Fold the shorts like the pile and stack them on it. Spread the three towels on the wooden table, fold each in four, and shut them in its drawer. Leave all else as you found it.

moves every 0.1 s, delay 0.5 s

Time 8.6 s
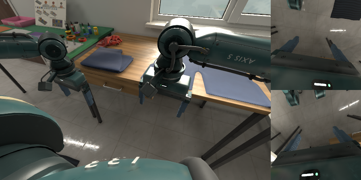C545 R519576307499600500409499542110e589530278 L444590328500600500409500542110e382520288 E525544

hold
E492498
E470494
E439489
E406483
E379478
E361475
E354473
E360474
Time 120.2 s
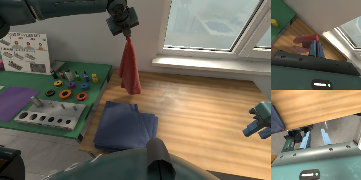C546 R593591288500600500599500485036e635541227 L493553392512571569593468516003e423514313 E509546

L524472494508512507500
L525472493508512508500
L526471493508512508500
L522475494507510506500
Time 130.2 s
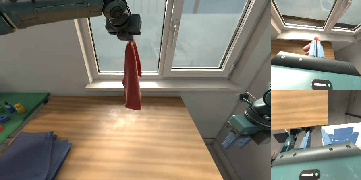C535 R580594305492600503599508512036e634546247 L495526382517554583598500480003e423505297 E500534

R486496516503488509500 L496500490
R486496515503488509500 L496500490
R486496514504487508500 L497500490
R485496513504487508500 L497500490500501500500
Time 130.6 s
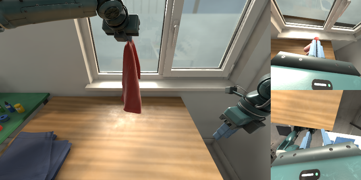C535 R574592312478598504593519532036e633548251 L493526378517554582598500480003e420504296 E500534

R485496513503487509500 L496500490
R485497513504488509500 L496500490
R484497512505489509500 L497500491
R484496512507490509500 L497500491
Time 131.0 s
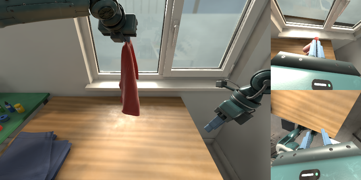C535 R568590319465594504582529550036e631550256 L492526374518554582598500479003e416504294 E500534

R484496513509492509500 L496500490500501501500
R484496512510492510500 L496500490e493496494
R483496512510492510500 L496500490e494496494
R483497512509492510500 L497500490500501500500
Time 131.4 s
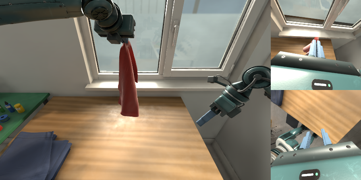C535 R561588325452588501566535567036e629553262 L490526369518554582598500478003e413503292 E500534

R483496512509492510500 L497500491
R483496511509492510500 L496500491
R482496511510492509500 L496500490
R482496511510492510500 L497499490500501500500
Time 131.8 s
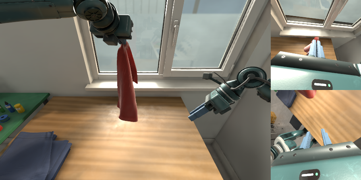C535 R554586330440580505551533579036e627555265 L488526365519554582597500477003e410503290 E500534

R482496510509492510500 L497499490
R481496509509492510500 L496500490
R481497509509492510500e491509510 L496500490
R481497509509492509500 L496499490
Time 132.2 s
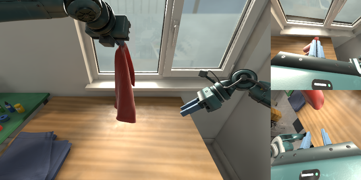C535 R546585335428569507535528589036e625559268 L487526361519554582597500477003e407502288 E500534

R481496509510492509500 L497500490500501500500
R481497508510492510500 L497500491
R482497507509492510500 L496500491
R485497505507494507500 L497500492
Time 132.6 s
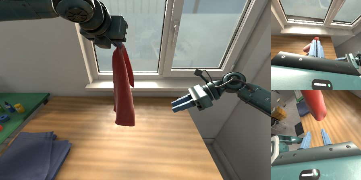C535 R537583340416554506518517597036e620565273 L485526356520554582597500476003e403502285 E500534

R490498503505496505500 L498500495
R495499501
hold
L500500500500501500500
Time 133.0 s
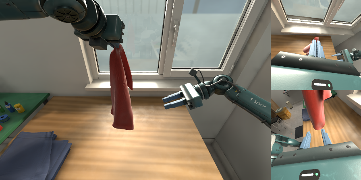C535 R529581344409542503506506600036e616569277 L484525352521554582597500476003e402502284 E500534

hold
hold
hold
hold
